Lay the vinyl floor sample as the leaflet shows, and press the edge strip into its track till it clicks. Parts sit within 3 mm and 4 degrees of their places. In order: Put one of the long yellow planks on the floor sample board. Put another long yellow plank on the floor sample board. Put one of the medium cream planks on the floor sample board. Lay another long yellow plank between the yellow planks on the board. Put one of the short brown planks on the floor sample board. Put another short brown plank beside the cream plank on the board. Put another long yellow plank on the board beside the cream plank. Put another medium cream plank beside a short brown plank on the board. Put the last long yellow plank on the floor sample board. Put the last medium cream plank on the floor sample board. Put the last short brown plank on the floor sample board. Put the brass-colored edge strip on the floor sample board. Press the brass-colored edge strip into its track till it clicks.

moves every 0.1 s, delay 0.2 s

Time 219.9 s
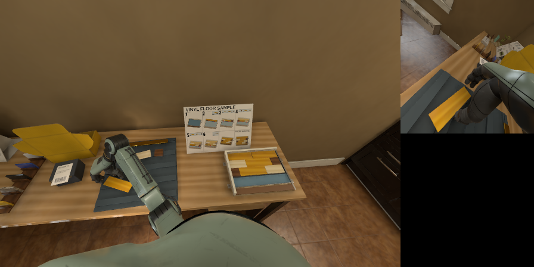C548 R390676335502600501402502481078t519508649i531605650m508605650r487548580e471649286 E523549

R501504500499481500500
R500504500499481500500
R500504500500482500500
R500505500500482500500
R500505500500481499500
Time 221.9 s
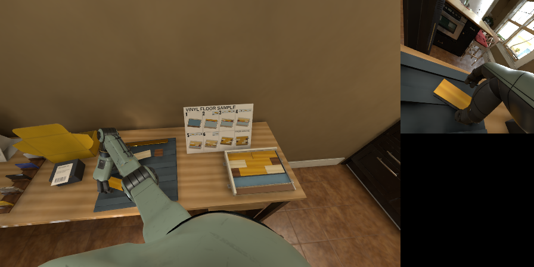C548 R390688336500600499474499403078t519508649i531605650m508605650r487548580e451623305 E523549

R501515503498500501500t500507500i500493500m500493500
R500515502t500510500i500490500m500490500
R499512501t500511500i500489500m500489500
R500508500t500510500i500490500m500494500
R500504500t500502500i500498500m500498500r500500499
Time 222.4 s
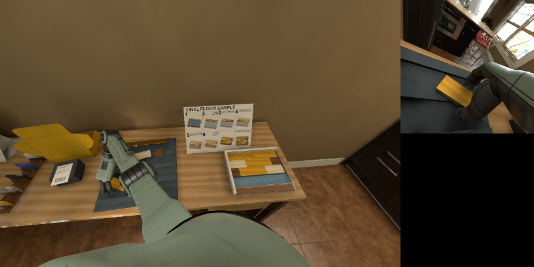C548 R390694337499600497474497404062t520516649i531597650m508597650r487548580e450620307 E523549

Rt500504499i499499499m500498499r500500497
Rt500508499i499497500m500497499r500500496
Ri499497500
Rt501509499i500494500m500494499r500500496
Rt501509499i500493499
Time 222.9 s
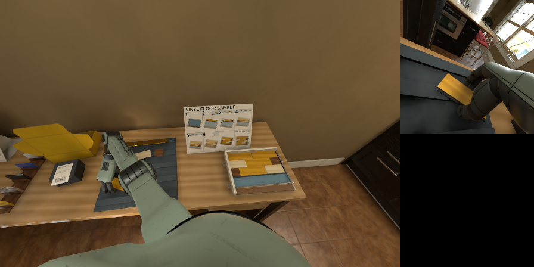C548 R390696337499600497474497404053t519520649i530593650m508593650r487548576e450618308 E523549

Rr500500497
Rt500510499r500501497
hold
R500500500r500501497
R500497500
R500492500501500500500r500501498
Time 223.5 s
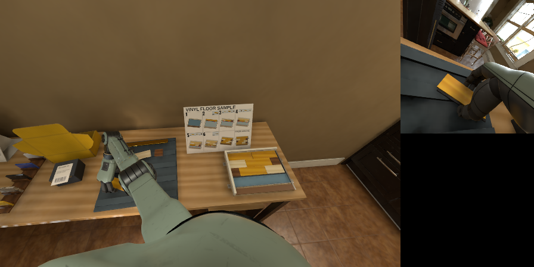C548 R390696337499600497474497404052t520520649i531591650m509592650r487549571e450618308 E523549

R500482500502500499500
R502475500502502499500i499495499m499495499r500502498
R509477502502507500500
R517484505501513500500
R522491506500517501500
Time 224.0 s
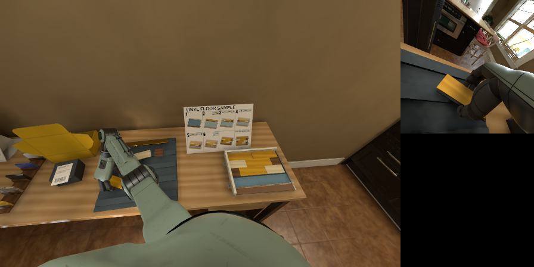C548 R390689337500600500473500404052t519520649i531591650m508591650r486551568e452623305 E523549

R524495507499518501500
R525497507499518501500
R526497507500519501500
R527498507500519501500
R529498507499518501500
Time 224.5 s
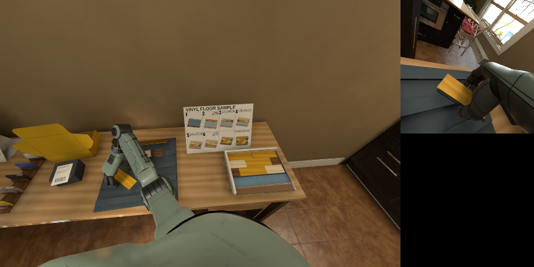C548 R401683340498600501445500416052t519520649i530591650m508591650r486552567e466638300 E523549

R531498507499518502500
R534498507500518501500
R539499507500518501500
R543499507500518501500
R548500507500518501500
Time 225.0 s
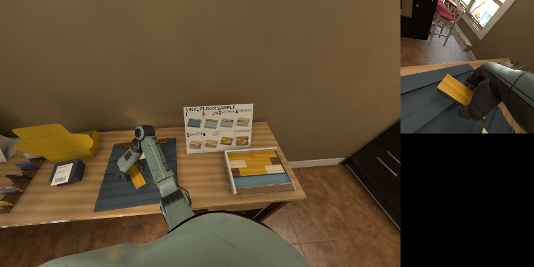C548 R418682344496600502420498441052t519520649i530591650m508591650r486552567e481649293 E523549

R551500507500517501500
R553500506499516501500
R553500504499516501500
R553500503500515501500
R554500503500515500500
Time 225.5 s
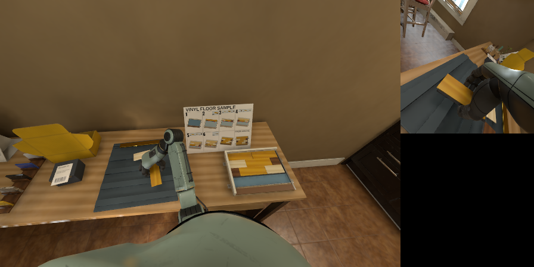C548 R444682348493600503405495471052t519520649i530591650m508591650r486552567e497657283 E523549

R554499502499516499500
R553499501499516499500
R553499500500516499500
R553498500500517499500
R552497499499517499500
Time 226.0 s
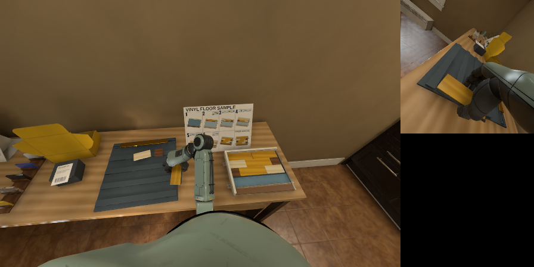C548 R474681350493600504400493501052t519520649i530591650m508591649r486552567e508661274 E523549

R551497498499518499500
R549497498499518498500
R547496498498518498500
R545495497498518499500
R544495497499518499500
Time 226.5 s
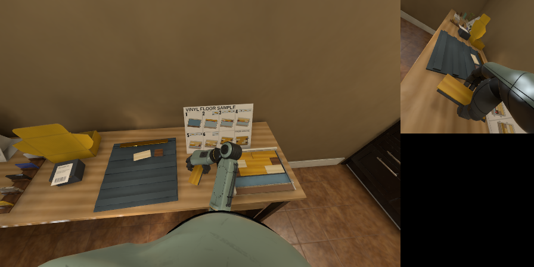C548 R502680349494600506406493534052t519520649i530591650m508591649r486552567e514663266 E523549

R542495496499518498500
R541495496498518498500
R540495497498518499500
R539495497499518499500
R538495496499518499500
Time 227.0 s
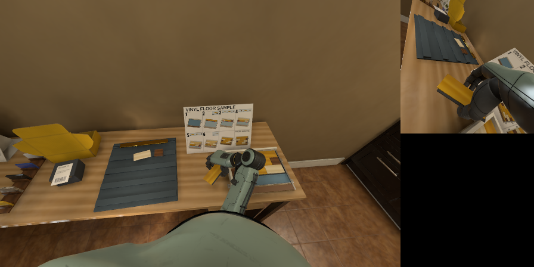C548 R526677347497600504424494565052t519520649i530591650m508591649r486552567e518663263 E523549

R537495496499518499500
R537494497499518498500
R536495496499518499500
R536496496499519499500
R536497496499519499500
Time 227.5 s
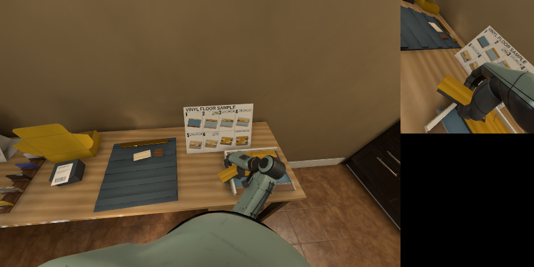C548 R547674345498600504451496587052t519520649i530591650m508591649r486552567e522663262 E523549

R535501496499518499500
R533507496499517499500
R522522497499513499500
R510536498499507499500
R501538499500503499500
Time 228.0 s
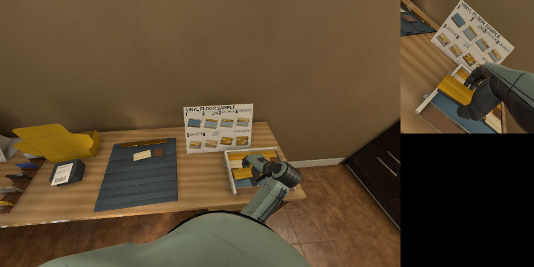C548 R566674342499600502484497599052t519520649i530591650m508591649r486552567e524663261 E523549

R498530500
R497520500
R498511500
R499505500
hold
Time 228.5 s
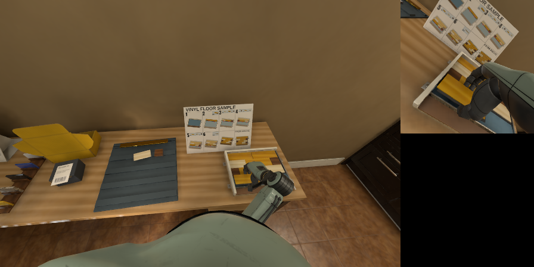C548 R569690342500600502491498600052t519520649i530591650m508591649r486552567e519664255 E523549

hold
R498500501
hold
R499499501
hold
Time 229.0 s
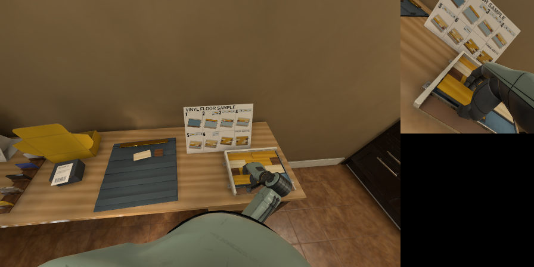C548 R568692342500600502491498600052t519520649i530591650m508591650r486552567e518664255 E523549

hold
R500500500
Rt501508499i500497500m500497500
Rt500503500i500499500m500499500
Rt500499500i500501500m500501500
hold
Rt500499500i500501500
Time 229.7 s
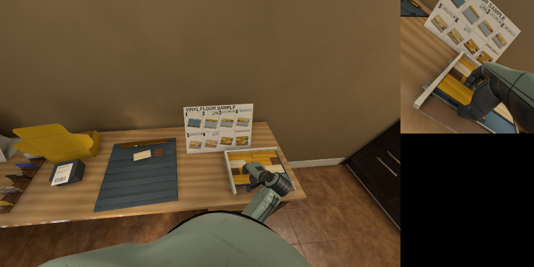C548 R568692342500600502490498600053t519520649i530592650m508592650r486552567e518664255 E523549

Rt500498500i500502500m500502500r500499502
Rt500497500i500503500m500503500r500498506
Rr500497508
Rt500499500m500502500r500498508
Rr500499506
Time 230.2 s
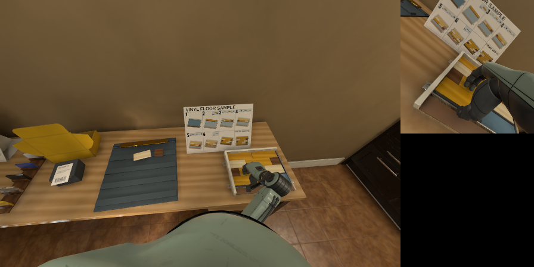C548 R568691342500600502491498600057t519517649i530594650m508594650r487550570e518664255 E523549

Rr500500504
hold
hold
R500493498t501497500i500504500m500503500r500500501
R501484496t501494500i500507500m500507500
